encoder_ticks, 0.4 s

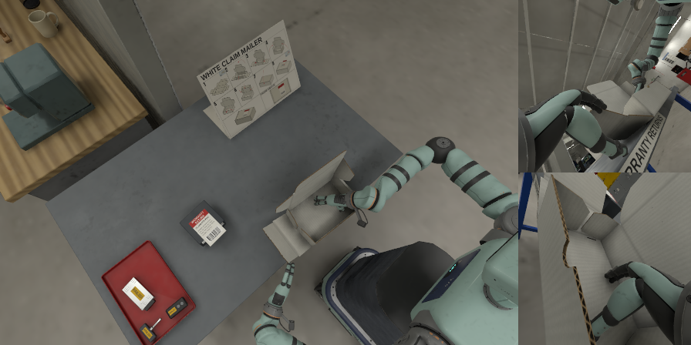R joints 82 37 -77 109 61 -77 89, 492 31 813, 3 1 -100, 85 53 3, 81, tips 13 -10 102, 18 89 104, 2 90 105. L joints 4 28 26 98 153 -92 -53, 420 315 851, 43 -76 -48, -23 42 -88, 67, tips 13 0 104, 18 -79 106, 4 -80 105. Torso joints 175. Base. Camera 462 416 1887, 27 -24 -93, -65 -76 0
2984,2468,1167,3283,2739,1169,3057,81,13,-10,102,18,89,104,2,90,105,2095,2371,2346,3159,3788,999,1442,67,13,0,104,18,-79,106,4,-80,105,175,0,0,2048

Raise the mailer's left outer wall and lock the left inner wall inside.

2975,2463,1160,3271,2737,1180,3047,72,13,-6,103,18,89,104,4,79,107,2139,2470,2294,3193,3759,999,1529,81,13,7,104,18,-86,106,2,-94,104,174,0,0,2048
